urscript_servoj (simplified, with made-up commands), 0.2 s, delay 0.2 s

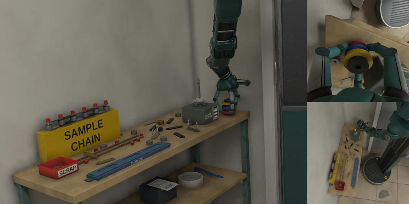R joints 77 38 40 -37 -56 -114, 143 -533 29, 0 0 -100, 62 78 0, 52, tips 0 -36 152, 28 16 152, -29 17 152. Torso joints 811. Base. Camera -13 1513 571, 23 -94 -23, -97 -22 -8
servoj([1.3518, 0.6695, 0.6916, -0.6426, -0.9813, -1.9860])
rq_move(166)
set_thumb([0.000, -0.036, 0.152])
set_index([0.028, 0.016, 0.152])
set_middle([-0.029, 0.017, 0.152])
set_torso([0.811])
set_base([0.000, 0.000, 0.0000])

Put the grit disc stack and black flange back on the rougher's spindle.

servoj([1.3470, 0.5963, 1.0152, -0.5505, -1.1645, -2.1879])
rq_move(191)
set_thumb([0.000, -0.024, 0.149])
set_index([0.012, 0.007, 0.146])
set_middle([-0.014, 0.008, 0.146])
set_base([0.000, 0.000, 0.0004])
